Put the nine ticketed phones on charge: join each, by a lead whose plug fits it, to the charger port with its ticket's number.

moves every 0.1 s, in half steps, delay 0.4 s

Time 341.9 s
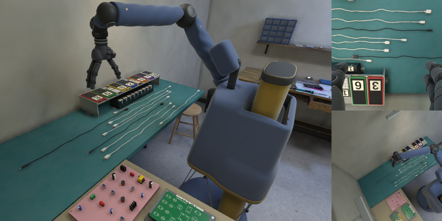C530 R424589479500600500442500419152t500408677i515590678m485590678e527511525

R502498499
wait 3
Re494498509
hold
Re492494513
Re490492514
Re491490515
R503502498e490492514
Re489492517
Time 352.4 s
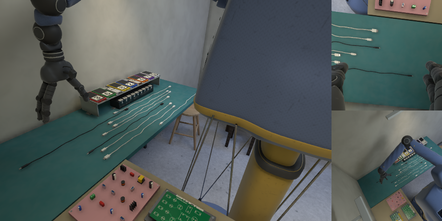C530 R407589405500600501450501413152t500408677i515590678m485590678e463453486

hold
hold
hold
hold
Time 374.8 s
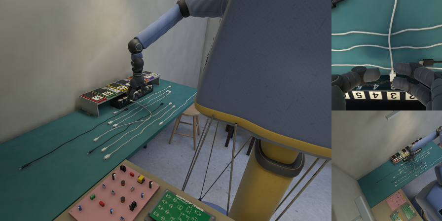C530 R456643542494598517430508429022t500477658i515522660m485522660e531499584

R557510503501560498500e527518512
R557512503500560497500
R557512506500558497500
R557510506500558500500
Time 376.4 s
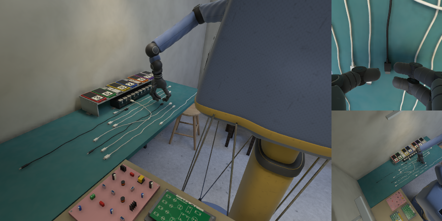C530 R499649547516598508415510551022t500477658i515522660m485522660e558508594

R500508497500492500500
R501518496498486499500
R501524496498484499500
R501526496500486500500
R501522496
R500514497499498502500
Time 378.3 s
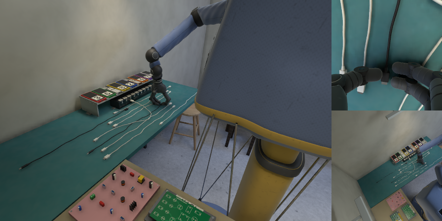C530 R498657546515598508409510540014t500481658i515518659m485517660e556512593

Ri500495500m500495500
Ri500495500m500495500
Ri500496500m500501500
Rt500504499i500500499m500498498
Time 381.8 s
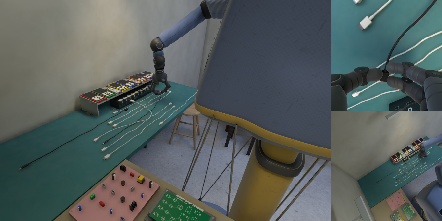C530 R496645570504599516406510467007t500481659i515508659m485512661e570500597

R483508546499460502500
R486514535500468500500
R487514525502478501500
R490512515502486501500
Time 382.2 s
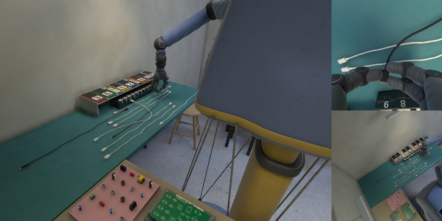C530 R493646584498599516427510432007t500481659i515509660m485512661e580501598

R495506506502492501500
hold
hold
hold
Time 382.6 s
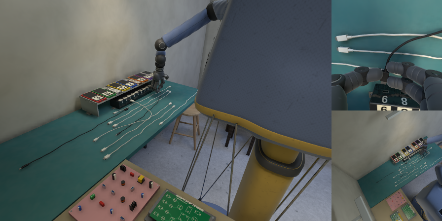C530 R490649592494599515444509418006t500481659i515509660m485512661e582502599

R500496497
hold
R498496496
R500496497500498500500
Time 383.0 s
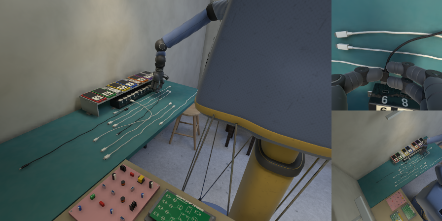C530 R490650592494599515445509417006t500481659i515509660m485512661e582502598

R500496497
R501496498500500500500
hold
R500496497
R498496499500496500500
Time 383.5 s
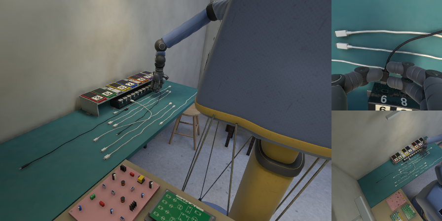C530 R489650592493599515446509416006t500481659i515509660m485512661e582502598

R494496501500492500500
R491498505500490503500
R486498507500490503500
R486496507500492503500e493498499
R486496504502494501500
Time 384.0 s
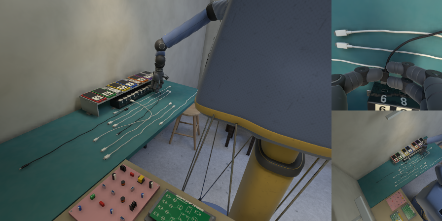C530 R489650592493599515447509416006t500481659i515509660m485512661e582502599

R489500504500496500500
R492502504
R496502502
R497502500
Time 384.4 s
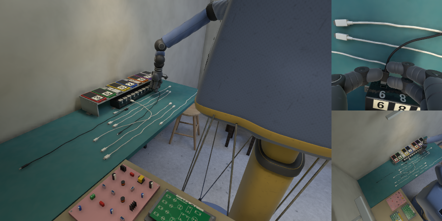C530 R486650594491599514453508412006t500481659i515509660m485512661e581502598

R497500500
R496498499
R496496499
R497494500
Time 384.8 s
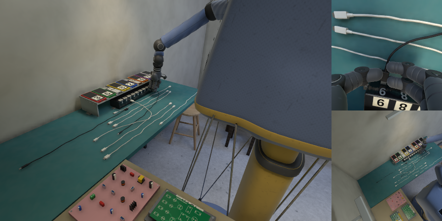C530 R484651595491599514454508411006t500481659i515509660m485512661e579502598

R497494500
hold
hold
Rt500510496i500499501m500482490
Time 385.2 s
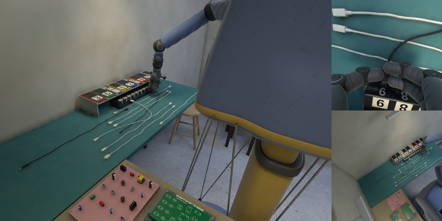C530 R483651596491599514454508411001t500484657i515502656m485514663e579502598

R500492497
R505484494
R515478489502506501500i500498499m500480488
R528472482500516500500
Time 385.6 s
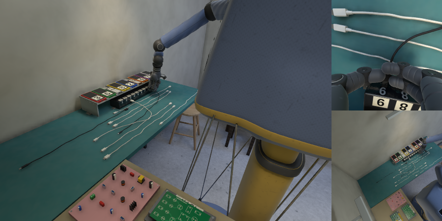C530 R483651596491599514454508411000t500486656i515500655m485515664e579502598

R539470475501528498500
R543472470501538498500t500507498m500479487e519492503
R548478467500546500500e520494501
R552484468501554498500
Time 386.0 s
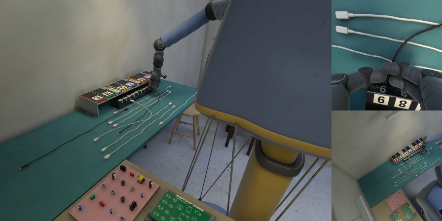C530 R485649595490598514453508412000t500489656i515501656m485516666e581501598

R554492467500558497500
R554500467500558497500i500497499m500479485
R553506471500558497500e507512501
R551516472498558499500e506512499
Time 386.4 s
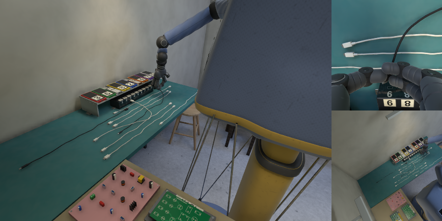C530 R496643589495598517427508433000t500489655i515500655m485515666e588500599

R549524473498556499500e506516499
R545528477501550498500
R537534481500542497500
R526536488498534499500
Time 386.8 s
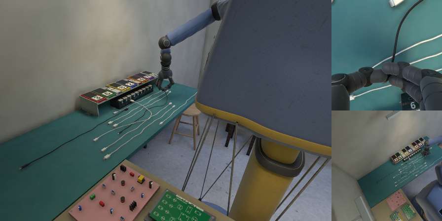C530 R506644583503598517406509466000t500489655i515500656m485515666e590502599

R516532493500526500500t500506499m500478484
R508522496500516500500
R503512497500510500500
hold
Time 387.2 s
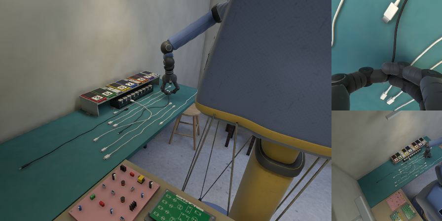C530 R517652578511598514401510507000t500489655i515500656m485515666e591507599

Rt500505501m500478484
Rt500507498m500481487
hold
hold
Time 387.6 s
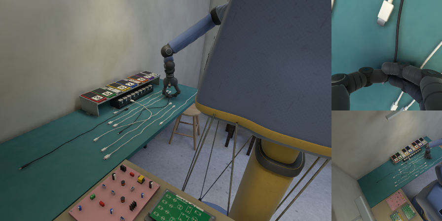C530 R518656577512598513402510518000t500490654i515500655m485515666e590509598

R501502498
Rt500503502i500499501m500483489
R500496497500500500500t500501503i500501502m500485490
Rt500499504i500502503m500487492
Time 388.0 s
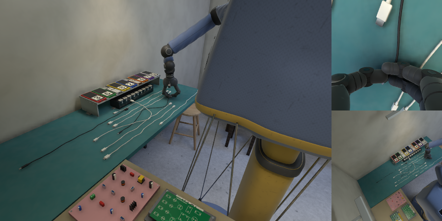C530 R518656577512598513402510519000t500491653i515500655m485514666e590509598

R501498498t500498504i500503503m500489492
hold
R500496497
R500496497500500500500
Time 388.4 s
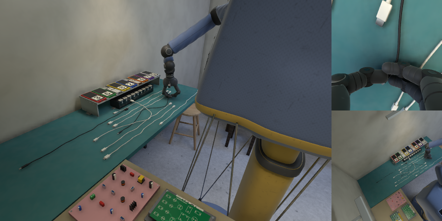C530 R518656577512599512402509519000t500491653i515501656m485514666e590509598

Rt500501502i500501501m500487491
hold
hold
Rt500500501i500502501m500488491
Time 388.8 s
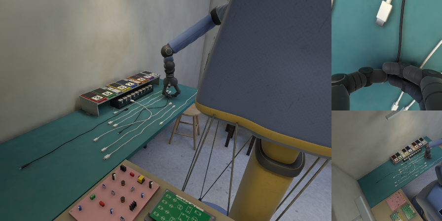C530 R518656577512598512402510519000t500489655i515502657m485514667e590509598

Rt500495502i500509502m500496493
Rt500490503i500515502m500504493
Rt500489504i500519503m500507494
Rt500491503i500517502m500507496
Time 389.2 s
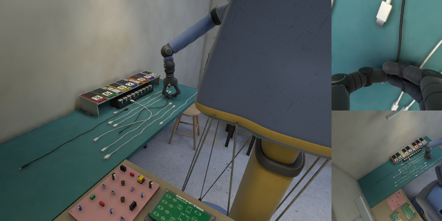C530 R518656577512598512402510519000t500489655i515502657m485515667e590509598

Rt500496501i500509501m500505499
Ri500503500m500502500
hold
Ri500499500m500500501
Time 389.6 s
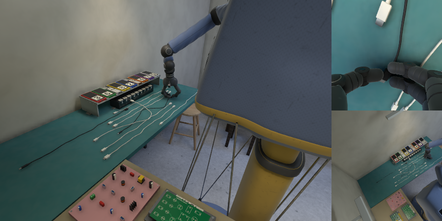C530 R518656577512599512402510519012t500481658i515514659m485517660e590509598

hold
hold
hold
R501498498
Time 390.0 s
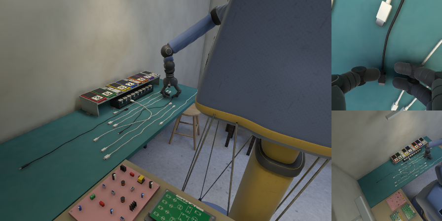C530 R518656577512599512402510519023t500477659i515522660m485522660e590509598

R503498497501498498500
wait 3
R506500502500496500500
R511504506500494500500
R511502506500494500500
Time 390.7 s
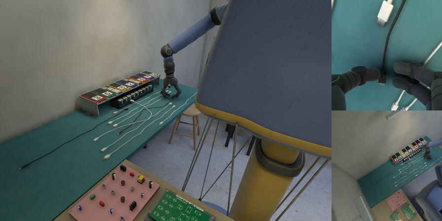C530 R518656577513598513402510518023t500477659i515522660m485522660e590509598

R509500505499494502500
R507502504
R506502499500498500500
R503504497
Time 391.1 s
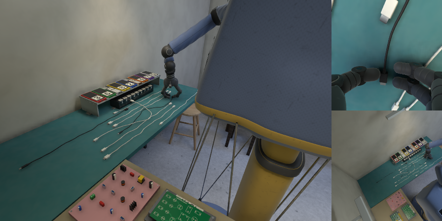C530 R520657579512598513402510514023t500477659i515522660m485522660e591509598

hold
R503504497
Ri500501502
hold
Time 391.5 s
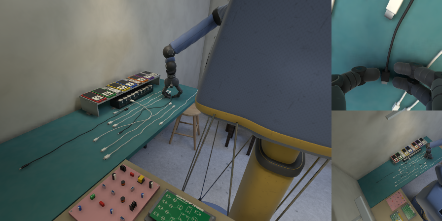C530 R520657580511599513401510512023t500477659i515522659m485522660e593509599

Ri500501503
Rt500504500i500498503m500496500
R503500497t500505500i500497502m500495500
Rt500505500i500497501m500495500
R505500497t500504500i500496501m500495500
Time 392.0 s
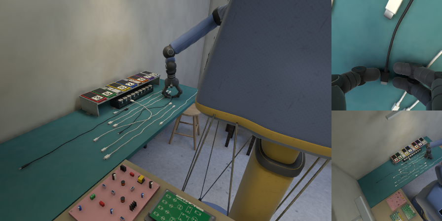C530 R520657580511599512401509512022t500477659i515521658m485522660e594509598

Rt500498500i500496501m500495500
R503500497i500496501m500495500
Ri500496501m500495500
Ri500496501m500495500
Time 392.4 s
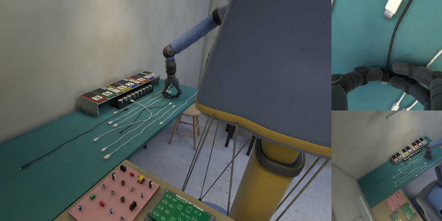C530 R520657580511599512401509512013t500482659i515518659m485516660e594509599

Ri500496501m500495500
Ri500495501m500499500
Ri500495500
Rt500502500i500498500m500499499
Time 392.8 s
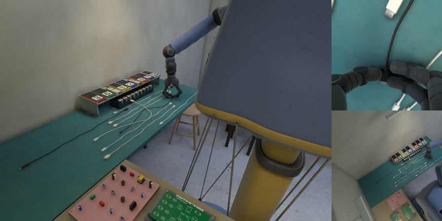C530 R520657580511599513401510512011t500479659i515514660m485512660e594509599

Rt500505498i500500499m500496498
Rt500505498i500500499m500495498
Rt500505498i500499499
Rt500506498m500494498
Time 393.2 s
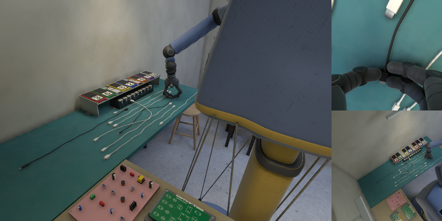C530 R520657580511599513401510512008t500479659i515509660m485510661e593509599

hold
Rt500507497i500498499m500493497
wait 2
R499500494508498496500t500508496i500497498m500492496
R499502494514498493500i500496498m500491496
R498500496509500495500t500509496
R500500497504500498500
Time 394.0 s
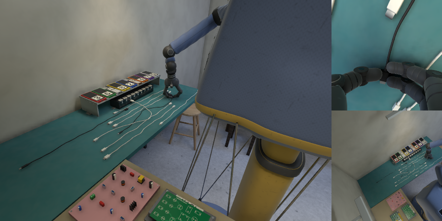C530 R521657580512598513401510512007t500480659i515509659m485511661e593509599

hold
hold
Rt500508496i500497499
Rt500511494i500494497m500489494
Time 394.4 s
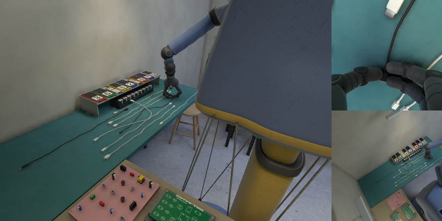C530 R520657580514597519401512512007t500480659i515508659m485511661e588510598

Rt500512494m500488494
Ri500493497
Rt500513493m500487493
Rt500514493
Ri500492496m500486492
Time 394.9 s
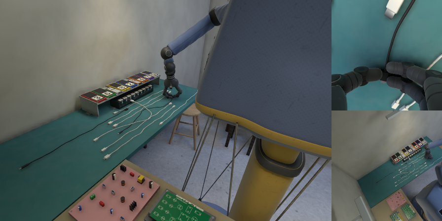C530 R520657580514597519401512512007t500480659i515508659m485511662e588510598

hold
R503496497
R501488498
R496476499501496498500
R490464500500486500500t500511494i500494497m500488494
R482460503500476500500e507476504
R472462508500466500500e503478503
R463468511500458500500e497484500
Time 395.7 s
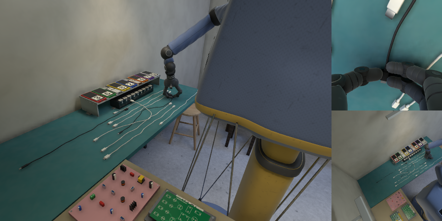C530 R520656580514597520401512512006t500481659i515508660m485511662e588509598

R456474513502452501500t500512494i500493496m500487493e502488501
R452482514502448501500t500513493i500492495m500486492e503490503
R453488516500446500500t500514493i500491495m500485492e502492501
R452494517500446500500t500515492i500490494m500484491e502496501
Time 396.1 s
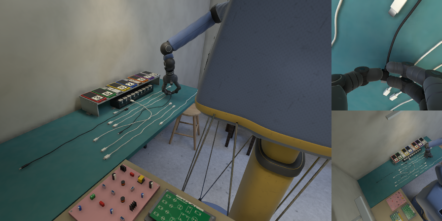C530 R515648582510597522401512490006t500481659i515508660m485511663e589504599

R450500516500446503500e506496502
R452504517500448503500
R456506518500454503500
R462510515499462502500
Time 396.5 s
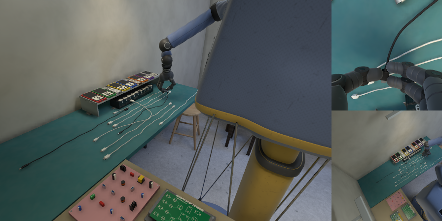C530 R506645585502597524411512457006t500481660i515508660m485511663e588502599

R469514513499468502500
R477512509502476501500
R486510507502486501500
R493506502499492502500t500513493i500491495m500485492
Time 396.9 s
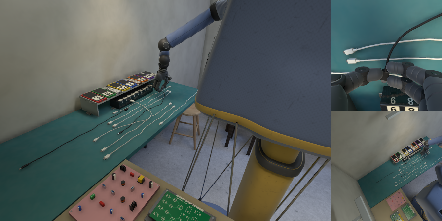C530 R494647590491597522436511424006t500481660i515509660m485511663e587502599

Rt500511494i500493496m500487493
hold
hold
R498496499499498502500
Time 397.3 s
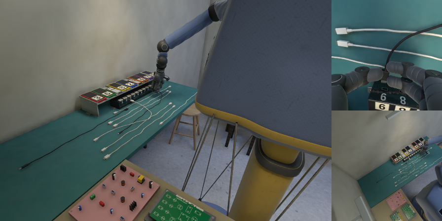C530 R489650592488597520448511415006t500481660i515509660m485511663e586503599

R496496502497496503500
R492494504496494505500
R488494505496494505500
R488494505496494505500
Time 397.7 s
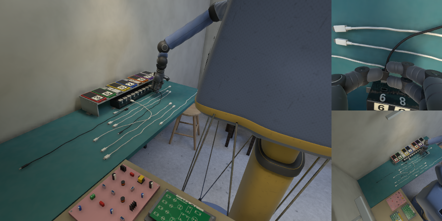C530 R489651593487597519450510414006t500481660i515508661m485511663e586503599

R488494505497496503500
R489498504499498502500e492496501
R490500502e487498500
R494502501
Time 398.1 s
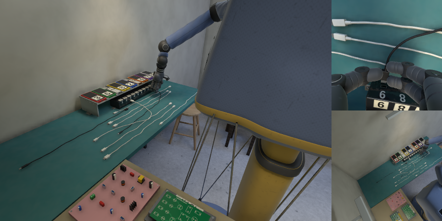C530 R486650594483597516453506412006t500481660i515508661m485511663e589504599

R497502500
hold
R498496499
R497496500
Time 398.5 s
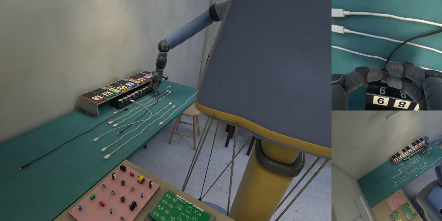C530 R484650595482597514455505411006t500481660i515508661m485511663e587503599

R494496501
Rt500509495i500498499
Rt500507496m500487492
Rt500508496m500486491
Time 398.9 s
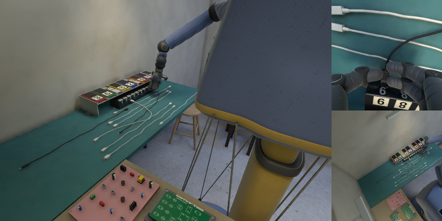C530 R483651596482597514455505411006t500481660i515508661m485511663e586503599

Rt500509495i500499500m500485491
R500496500499500502500t500511494i500497499m500483490
R500496500493498505500t500512493i500497498m500482489
R502496501488496508500i500497498m500481488
